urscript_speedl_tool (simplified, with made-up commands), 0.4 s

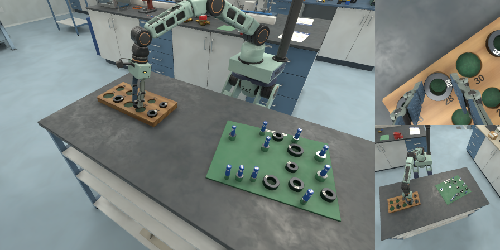R -236 533 798, -19 97 -13, -60 -1 80, 49. Base. Camera 617, 0 65 76, 100 1 0

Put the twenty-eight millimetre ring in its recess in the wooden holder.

speedl(in_tool([-0.005, -0.003, 0.009, 0.02, 0.00, 0.00]), a=5)
rq_move(182)
set_base([0.000, 0.000, 0.000])
